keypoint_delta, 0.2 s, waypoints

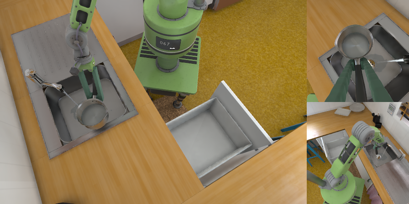R -291 820 382, -1 94 -35, -100 -1 1, 20. Camera 1788, -1 92 40, 100 1 0

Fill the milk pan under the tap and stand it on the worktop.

R466500537471500498510500502
